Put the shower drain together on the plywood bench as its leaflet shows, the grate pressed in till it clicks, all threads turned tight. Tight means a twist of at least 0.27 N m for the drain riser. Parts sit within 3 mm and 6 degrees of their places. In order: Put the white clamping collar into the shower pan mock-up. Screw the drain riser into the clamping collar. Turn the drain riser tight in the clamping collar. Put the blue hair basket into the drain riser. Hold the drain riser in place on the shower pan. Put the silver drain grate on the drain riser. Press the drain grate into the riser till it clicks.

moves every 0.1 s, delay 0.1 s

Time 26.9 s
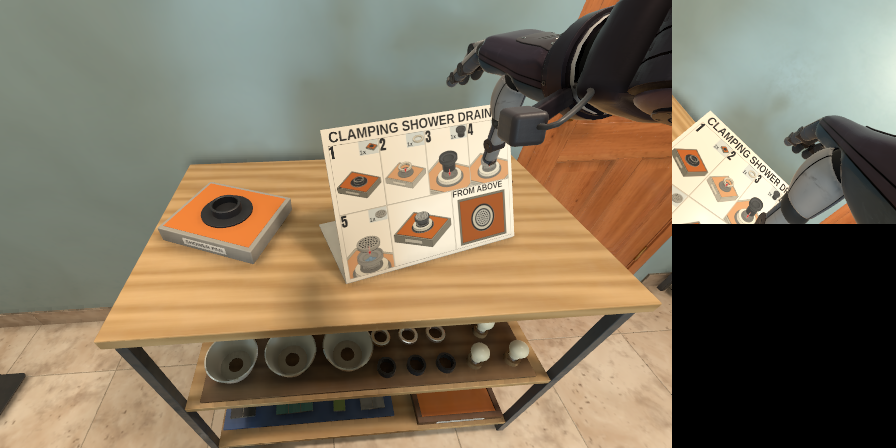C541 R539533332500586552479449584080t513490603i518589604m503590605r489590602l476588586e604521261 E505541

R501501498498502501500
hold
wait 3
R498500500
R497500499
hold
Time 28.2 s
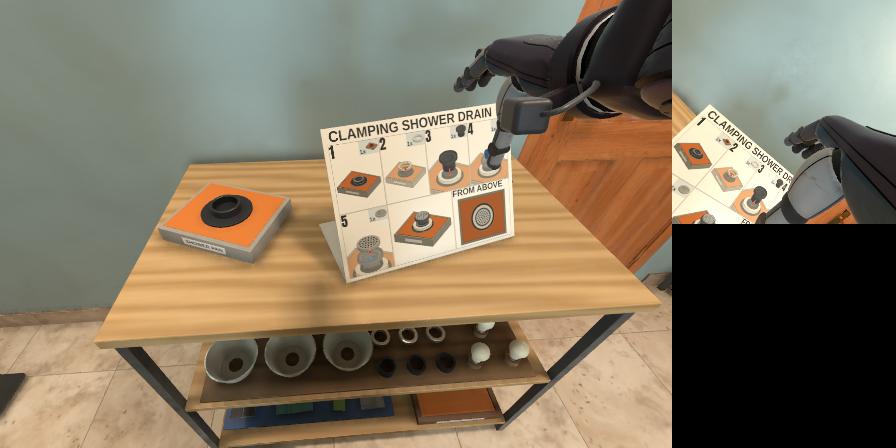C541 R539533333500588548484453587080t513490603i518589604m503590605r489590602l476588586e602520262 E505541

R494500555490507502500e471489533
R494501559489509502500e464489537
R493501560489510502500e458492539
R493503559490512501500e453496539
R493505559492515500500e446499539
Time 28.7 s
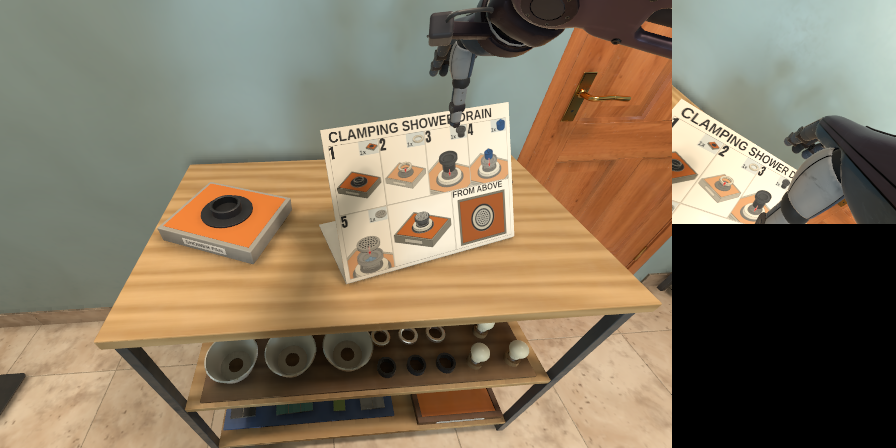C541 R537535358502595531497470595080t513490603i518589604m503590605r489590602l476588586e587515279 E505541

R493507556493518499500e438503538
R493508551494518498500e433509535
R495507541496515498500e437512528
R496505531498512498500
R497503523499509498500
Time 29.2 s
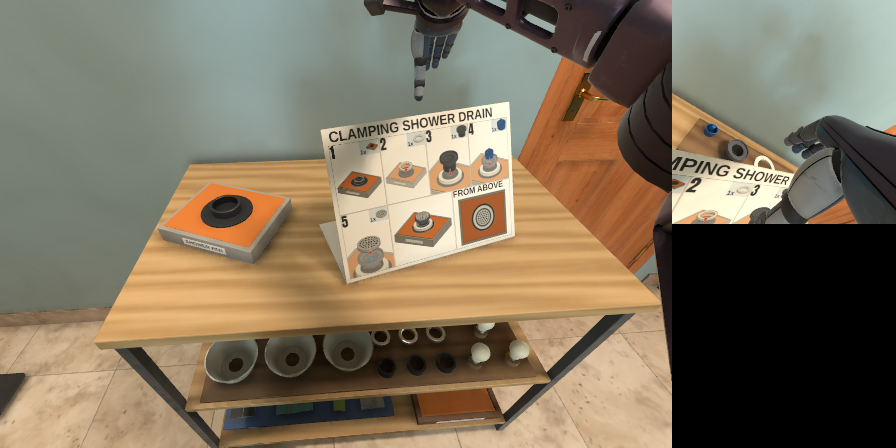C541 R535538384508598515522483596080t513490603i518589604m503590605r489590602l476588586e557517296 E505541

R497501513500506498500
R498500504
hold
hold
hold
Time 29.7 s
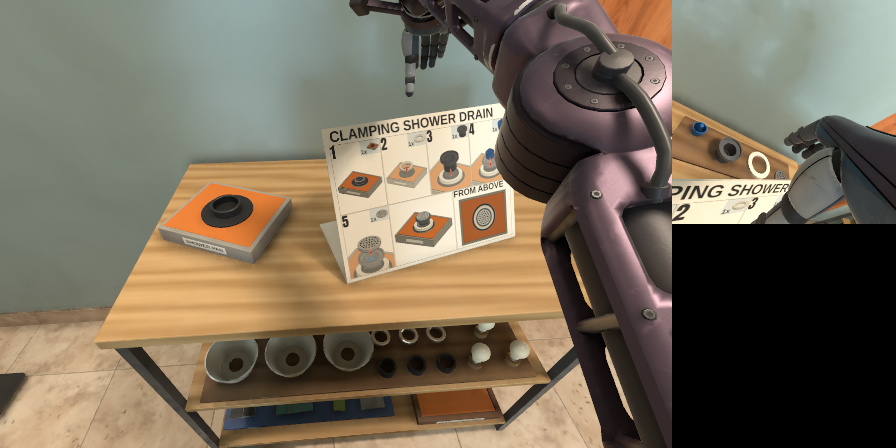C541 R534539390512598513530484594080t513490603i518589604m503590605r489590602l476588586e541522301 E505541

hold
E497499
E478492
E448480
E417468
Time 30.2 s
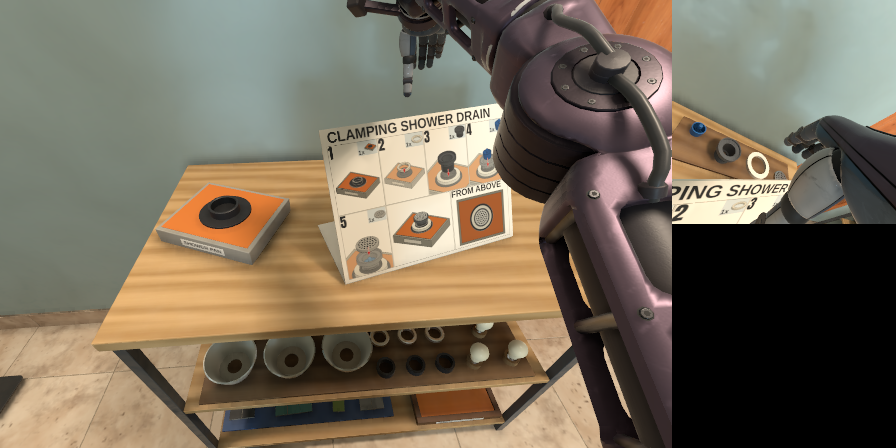C541 R531539391512598514529483594080t513490603i518589604m503590605r489590602l476588586e540522301 E504541

E400461
E404462
E430472
hold
hold
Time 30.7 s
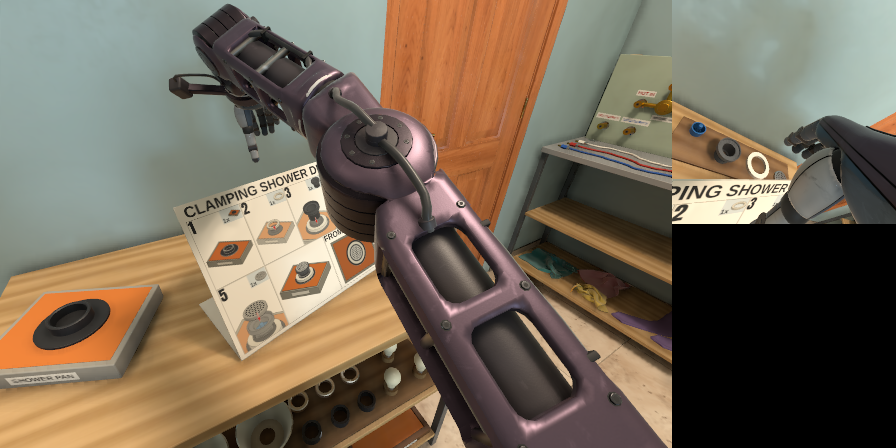C531 R460543387505598517486483598080t513490603i518589604m503590605r489590602l476588586e506526310 E479531

hold
hold
hold
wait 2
B500498503
B500492509
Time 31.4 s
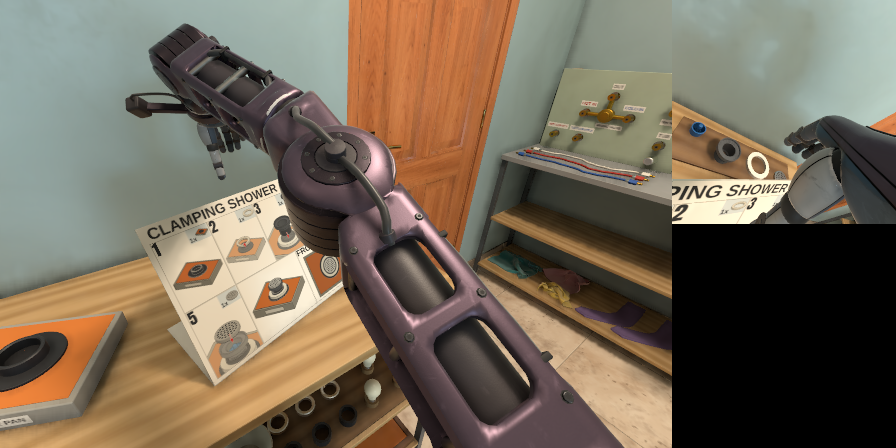C530 R451543384504598518480483597080t513490603i518589604m503590605r489590602l476588586e501526310 E476530

B499484518
B499475527
B499467536
B499460544
B499454552
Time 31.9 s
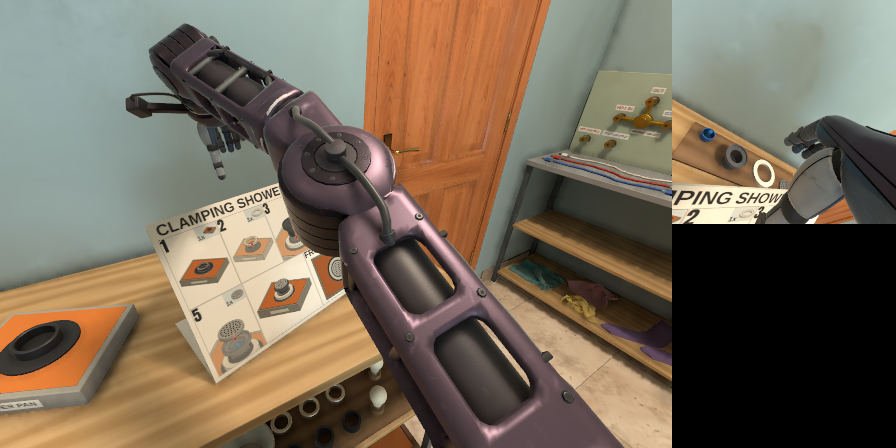C530 R451543384504598518480483597080t513490603i518589604m503590605r489590602l476588586e501526310 E476530

B499448559
B499442564
B500437570
B500434573
R500500500 B501431577
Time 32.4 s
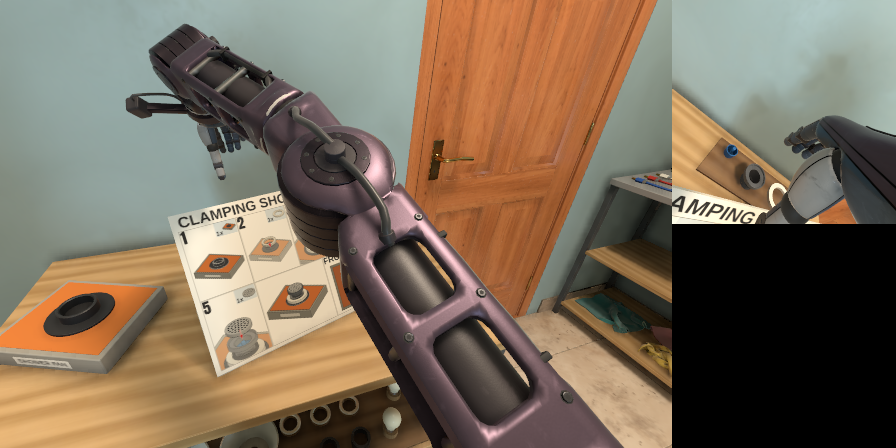C530 R451543385504598518480483597080t513490603i518589604m503590605r489590602l476588586e500526309 E476530

B501430579
B501429580
B500429579
B500429578
B500431578
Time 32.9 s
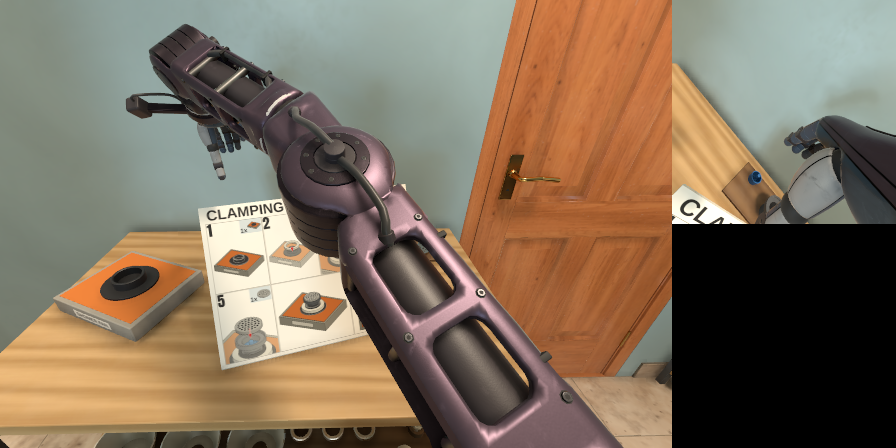C530 R451543385504598518480483597080t513490603i518589604m503590605r489590602l476588586e500526309 E476530

B500434575
B500438569
B500442564
B500448558
B499454552
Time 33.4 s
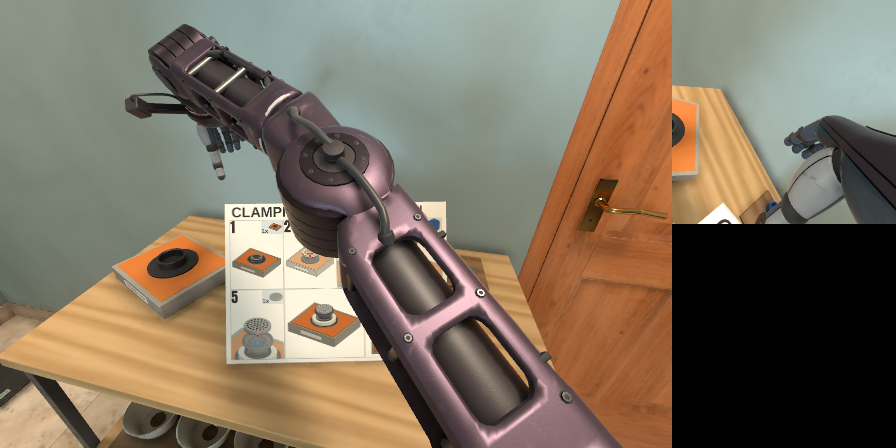C530 R451543384503598518480483597080t513490603i518589604m503590605r489590602l476588586e500526309 E476530

B499460544
B499467537
B499475529
B499483519
R498499498500500500500 B500491510
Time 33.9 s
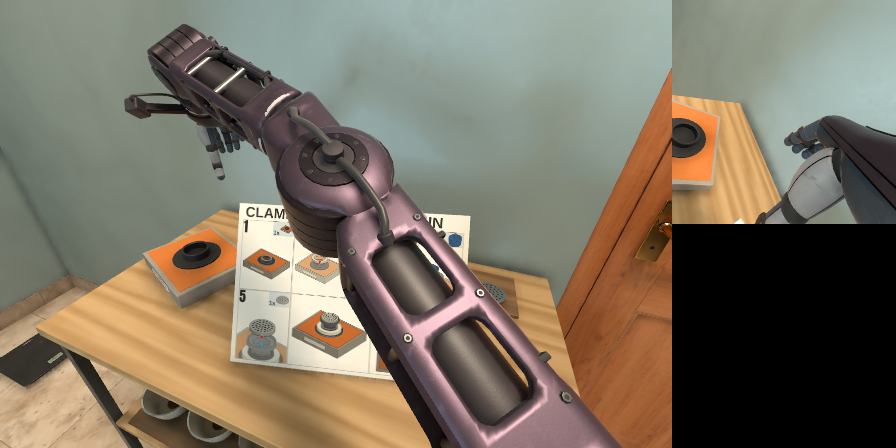C530 R451543384503598518480483597080t513490603i518589604m503590605r489590602l476588586e500526309 E476530

hold
hold
hold
hold
hold
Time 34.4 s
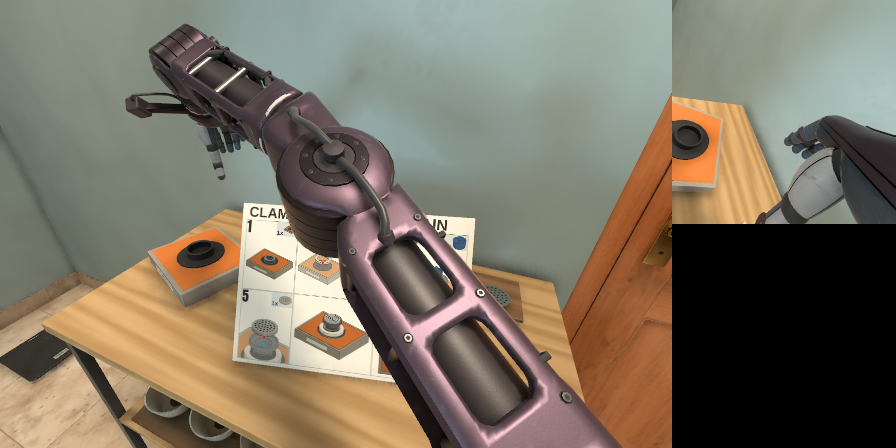C530 R451543384503598517480484597080t513490603i518589604m503590605r489590602l476588586e501526310 E476530

hold
Ri501500500r500491501l500498501
Rm501500500r500464495l502480506
Ri502500500m502500500r502447473l505455497
Rr502458456l506449473
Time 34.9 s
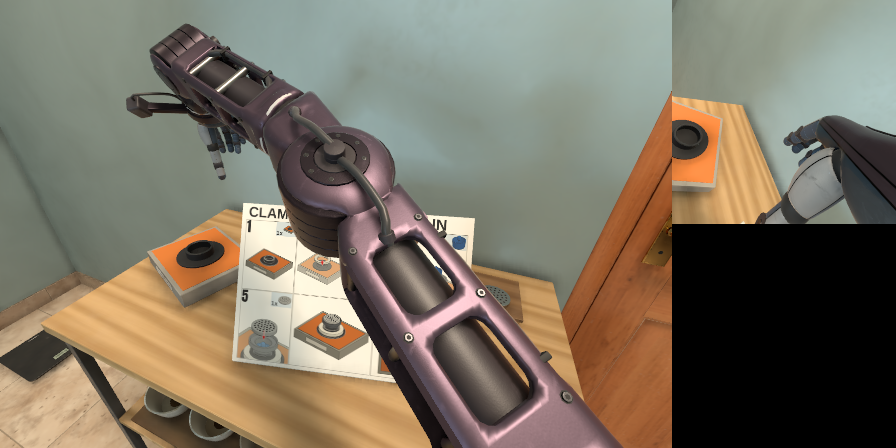C530 R451543385503598517480484597080t513490603i519589604m504590605r489564601l478574591e501526310 E476530

Rr502482461l503469461
Rl501491472
Rl500500487
Rt500501500i500499500m500499500r500500498l501500496
R508502500500498500500t500512501i500485501m500488500l501500497
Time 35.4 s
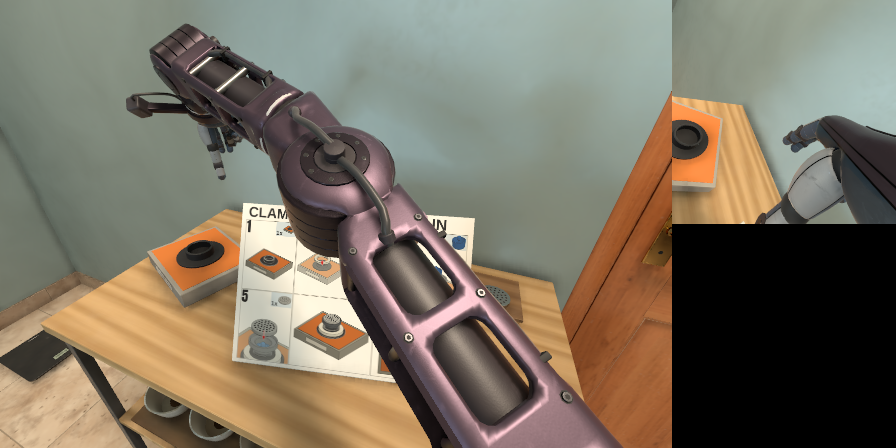C530 R451543385503598517480484597080t513489603i520589604m505590605r491534556l482532552e501526310 E476530

R521506501500496499500t500512501
R538508504501493499500t500514501i500488500m500488500
R550507506501489500500t500513500i500489500m500488500
R556504507502487501500t500513500i500488500m500488500
R556502506502486501500t500511500i500495500m500488500e569504507
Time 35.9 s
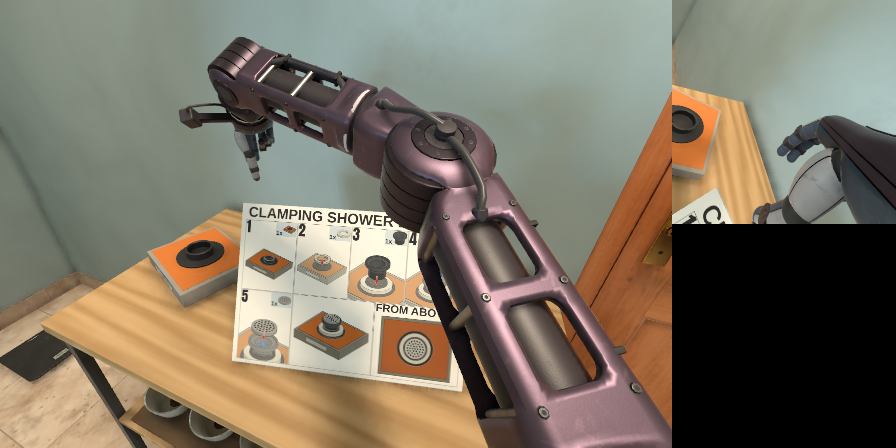C530 R466546387502598519469482593049t513508605i520569605m505571605r491534555l482532550e522525317 E476530

R556501506503485500500t500504500i500495500m500495500e564507501
R557500505503485499500t500503500m500496500
R557501505503486499500t500506499i500495499m500497499l500500499
R557501505503486499500t501521495i499489498m500489497r500500498l500500498
R556503505503486499500t500507499i500496500m500496499r500500499l500500499
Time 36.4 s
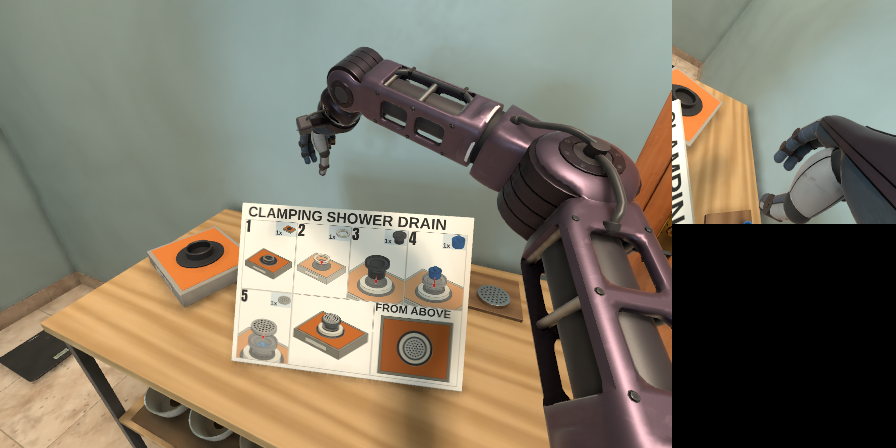C530 R495547390497597525447477582029t513519604i520560605m505561605r491534555l482532550e554529318 E476530

R556504504503487499500t500494501i500504501m500503501r500500501l500500501
R557506504504488499500l500500501e537516489
R557507503504488498500r500500501e533514487
R555510502503489498500m500501500
R555513502503490497500
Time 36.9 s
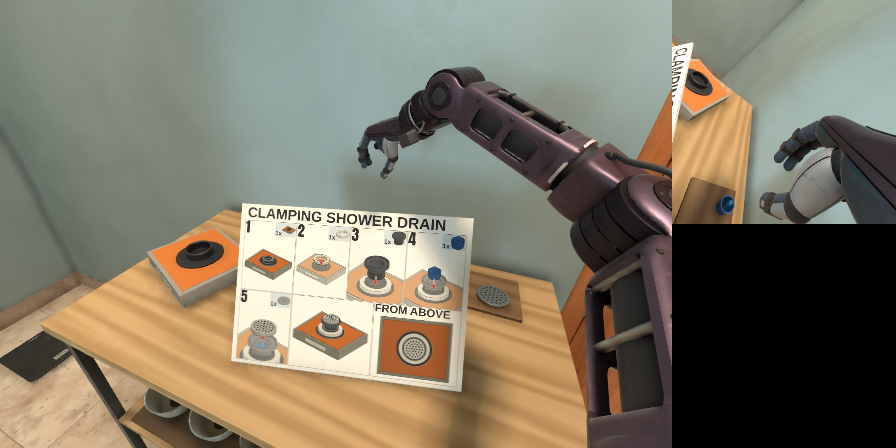C530 R523550393493595530430474567031t513518604i520562605m505562605r492534556l482532550e573538313 E476530

R553517502502491497500
R553520501502492496500
R551524501501493496500
R548527501500494496500
R545532500499496496500
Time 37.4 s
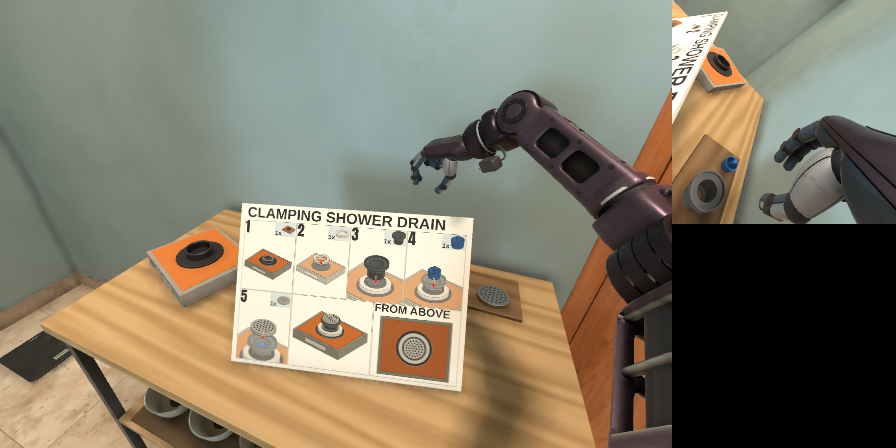C530 R550560394493595532420476555032t513517604i520562605m505562605r492534556l482532550e582546308 E476530

R542536500498498495500
R538541500497501495500
R532544500496502495500
R527548500496504494500e503511499
R522550501495506494500
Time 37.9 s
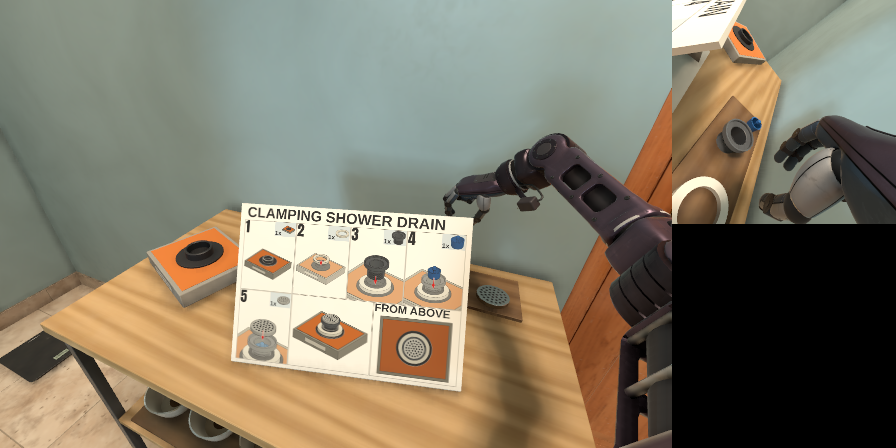C530 R569580395500596527418484555032t513517604i520562605m505562605r492534556l482532550e585552307 E476530

R515552501494508494500
R509554502494509494500
R505549502495508495500
R502542501496507496500
R499527500498505497500
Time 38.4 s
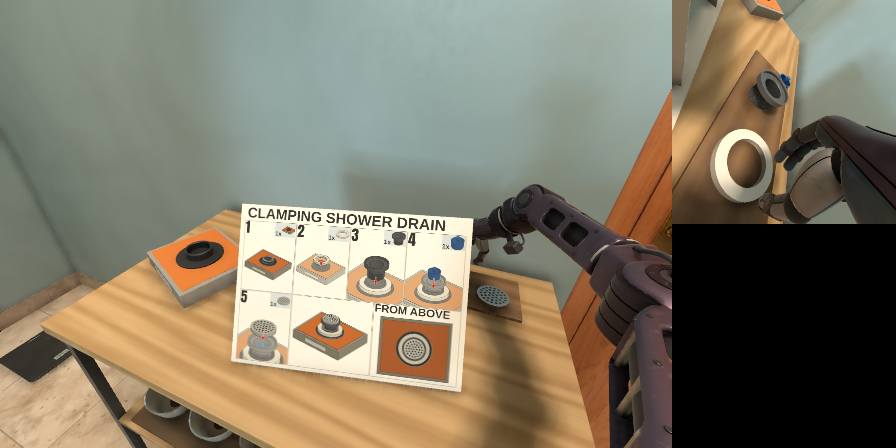C530 R576606396512598517425497566032t513517604i520562605m505562605r492534556l482532550e584560308 E476530

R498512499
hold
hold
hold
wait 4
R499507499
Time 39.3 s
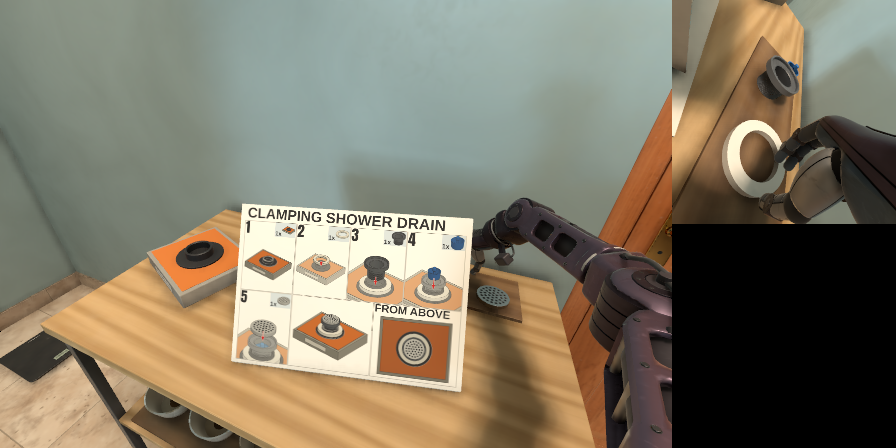C530 R576612396514598516427500569032t513517604i520562605m505562605r492534556l482532550e583562309 E476530

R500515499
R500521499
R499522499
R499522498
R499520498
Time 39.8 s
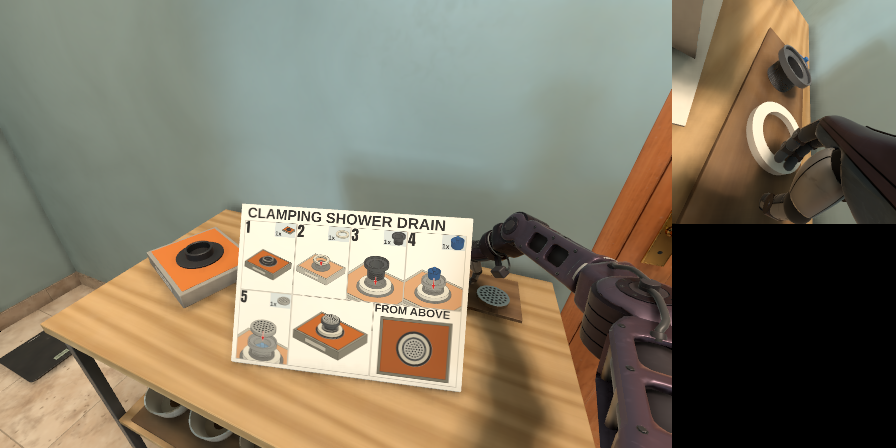C530 R576620396514598515427500569032t513517604i520562605m505562605r492534556l482532550e582565310 E476530

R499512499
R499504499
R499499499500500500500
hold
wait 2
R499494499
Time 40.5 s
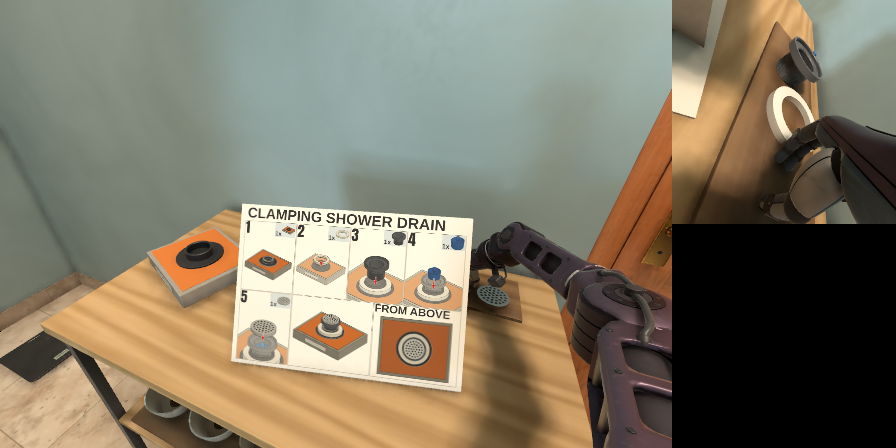C530 R576625396514598515427500569032t513517604i520562605m505562605r492534556l482532550e581568310 E476530

R499488498
R500480498e504488500
R500474498
R499471499
R498473498
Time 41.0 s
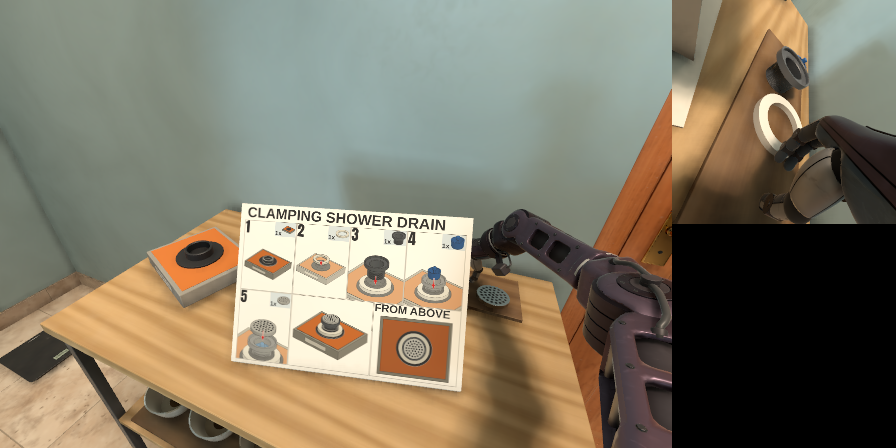C530 R576616396514598515427500569032t513517604i520562605m505562605r492534556l482532550e582564310 E476530

R499483498
R500493499
hold
hold
hold
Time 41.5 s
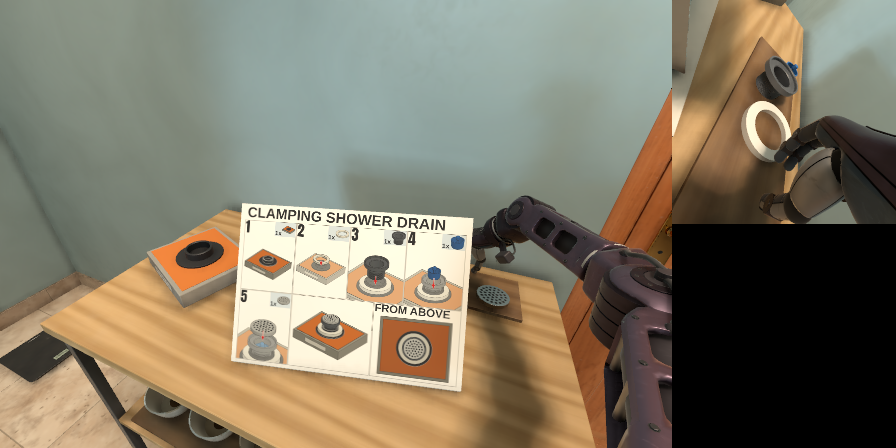C530 R576611396514598515427500569032t513517604i520562605m505562605r492534556l482532550e583561309 E476530

R511495497503500499500
R525491495507500499500
R541492491511502499500
R549495487513503499500
R552498483512505500500
R551498481510506501500
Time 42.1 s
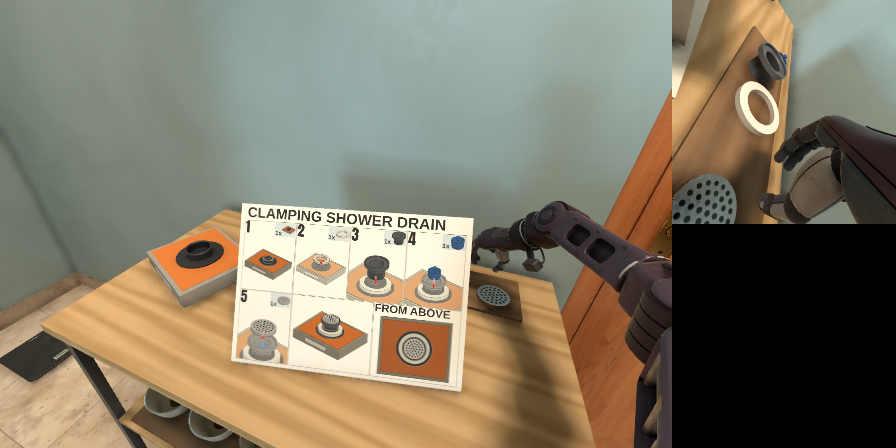C530 R590608394516595527429492570032t513517604i520562605m505562605r492534556l482532550e591562302 E476530

R543498482508506501500
R535498485506505500500
R519499491
hold
hold
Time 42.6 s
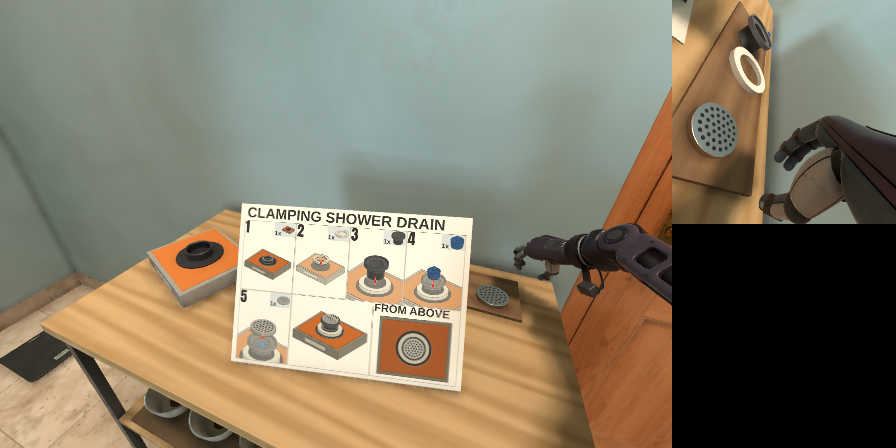C530 R610608387518591538435482574032t513517604i520562605m505562605r492534556l482532550e599562292 E476530

hold
hold
hold
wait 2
B499499505
B497495518
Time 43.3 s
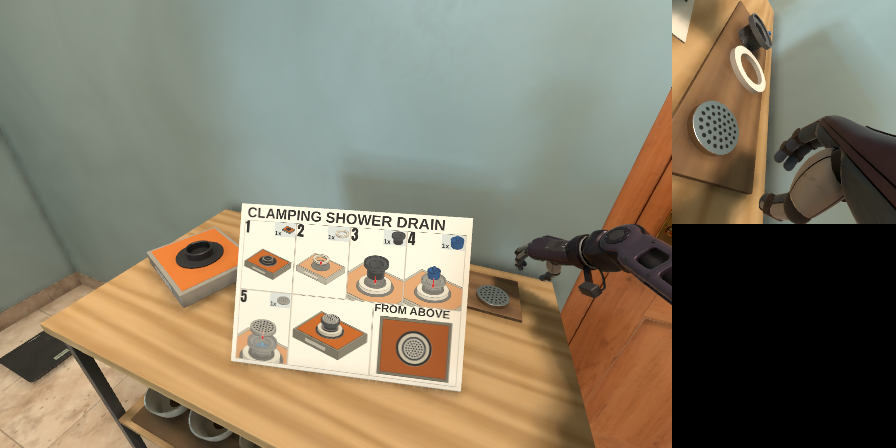C530 R610608387518591537435483574032t513517604i520562605m505562605r492534556l482532550e599562292 E476530

B495490536
R499500500 B493485552
B492482562
B491482565
B492484560
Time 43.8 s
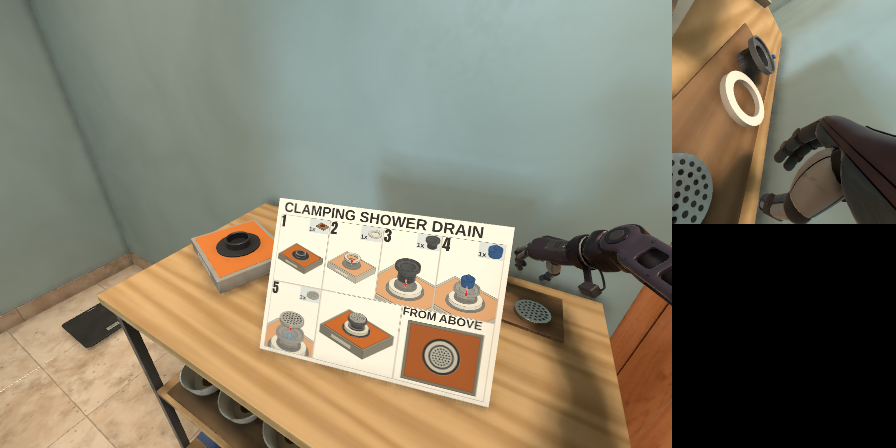C530 R610608387518591537435483574032t513517604i520562605m505562605r492534556l482532550e599562290 E476530

B493487548
B496492529
hold
hold
hold
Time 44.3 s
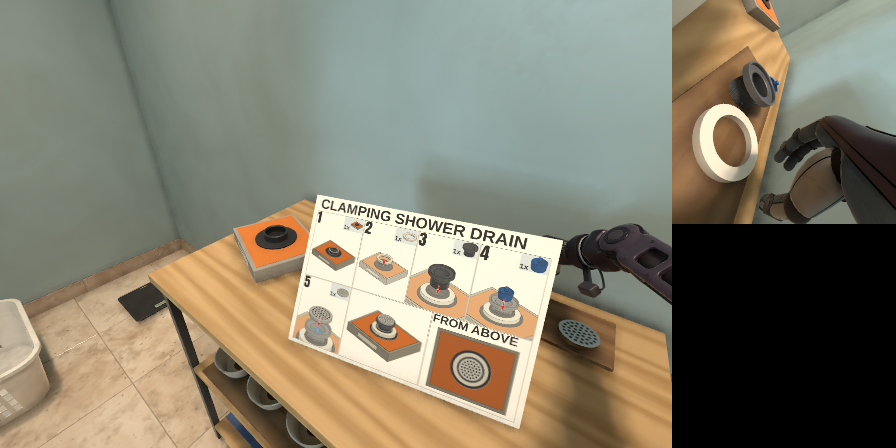C530 R610608387518591537435483574032t513517604i520562605m505562605r492534556l482532550e598562292 E476530

hold
hold
hold
hold
R492502497493501501500
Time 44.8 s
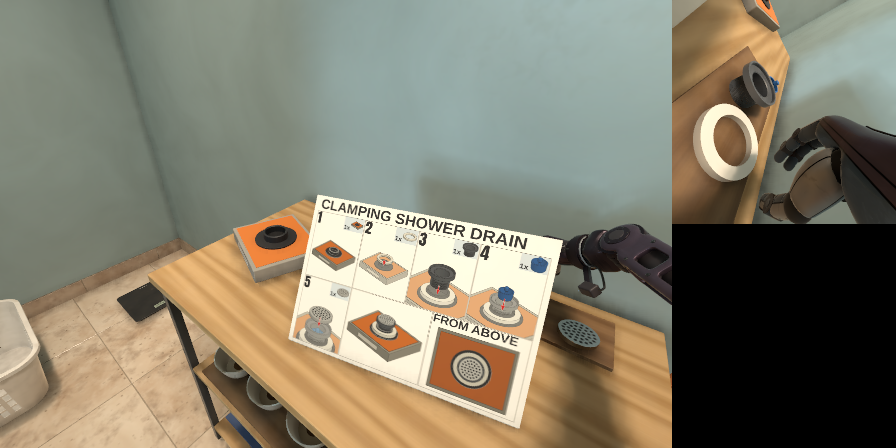C530 R610608387518591537435483574032t513517604i520562605m505562605r492534556l482532550e599562292 E476530

R485505495485502502500
R480506494482504502500
R481505493484506501500
R487502494490505501500
hold
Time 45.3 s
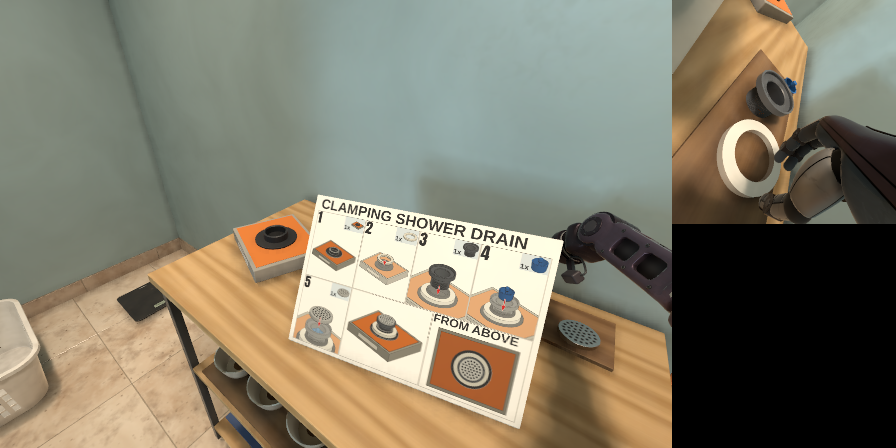C530 R603611384517597515440499580032t513517604i520562605m505562605r492534556l482532550e596562296 E476530

hold
hold
hold
R499508499
R499517499
R499523500
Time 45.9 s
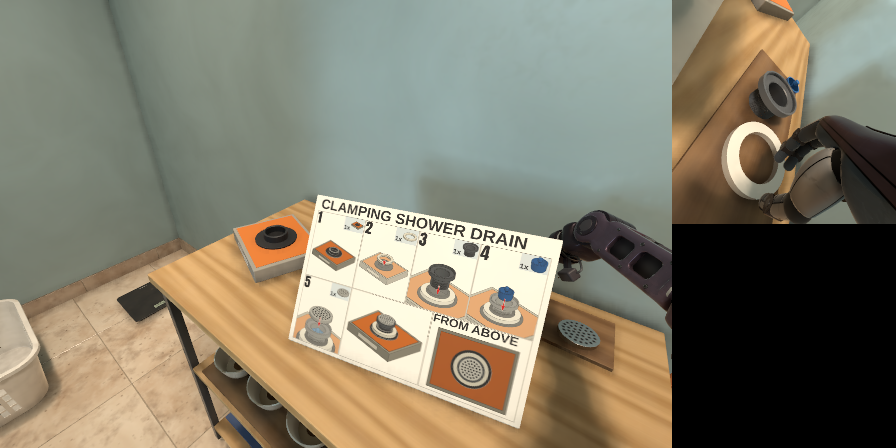C530 R603612384516598513440499580032t513517604i520562605m505562605r492534556l482532550e596562297 E476530

R499523500
R499522499
R499520498
R499513499
hold
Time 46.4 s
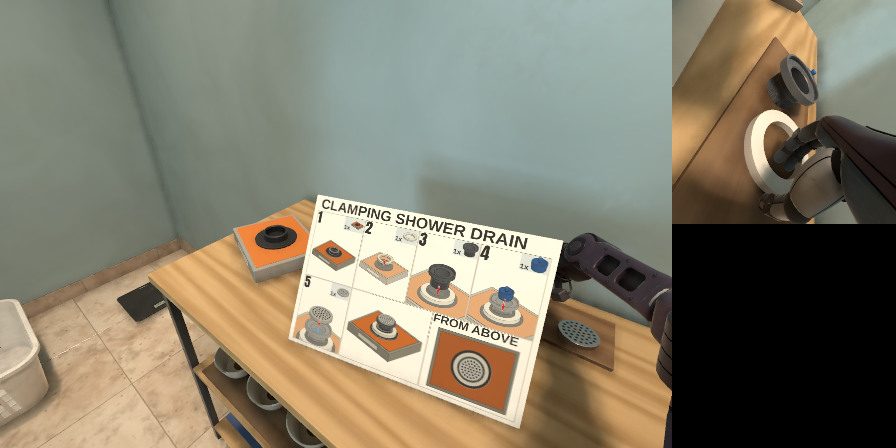C530 R603623384516598513440499580032t513517604i520562605m505562605r492534556l482532550e594565298 E476530

hold
hold
Rt500505500i500495500m500496500
hold
Rt500505500i500494500m500496500
Rt500504500i500494500m500496500
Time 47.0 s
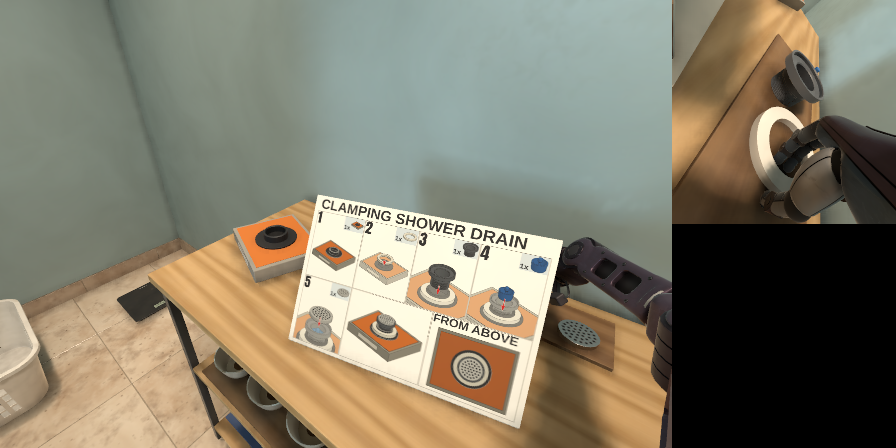C530 R603625384516598513440499580025t513520604i520558606m505559605r492534556l482532550e594566299 E476530

Rt500504500i500494500m500496500
Rt500504500i500494500m500496500
Rt500504500i500494500m500495500
Rt499504500i500493499m500495500
Rt499500500i500499499m500495500
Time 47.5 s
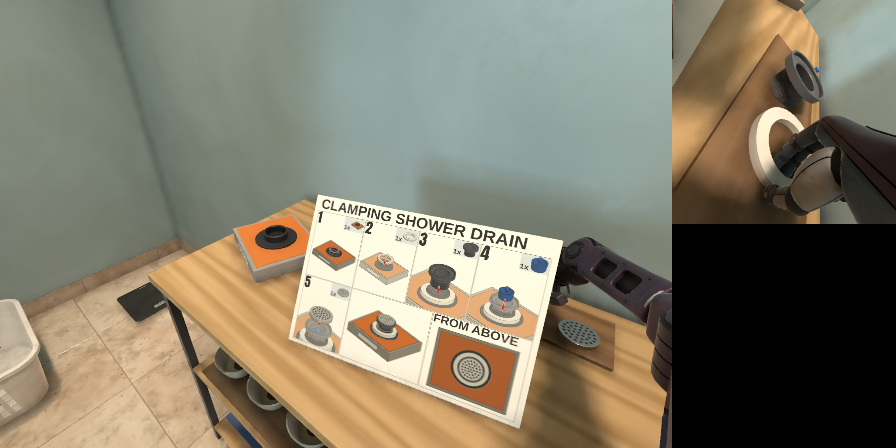C530 R603624384516598513440499580014t513526605i520551606m505553605r492534556l482532550e594566299 E476530

Rt500506498i500496498m500499499
Rt502515495i499493498m500496498r500500498l501501498
Rt503522492i498489497m499493496
Rt503522492i498489496m499492496r500500497l501500498
R499498499i498488496m499491496l500500498
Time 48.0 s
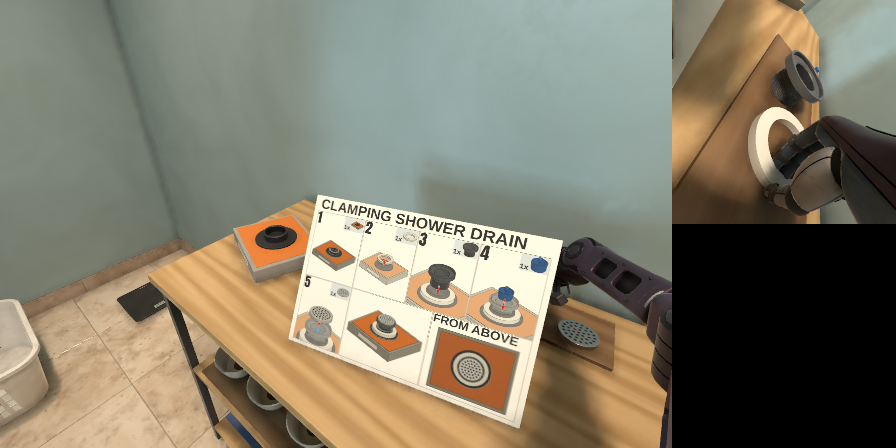C530 R603624384516598513440499580010t513527604i520549606m505551605r492534554l482533548e594566299 E476530

R499494499r500500498
R499489499r500500498l500500498
R498484499r500500498
R498481499
R499483499i497488495m500491496r500500498l500501498
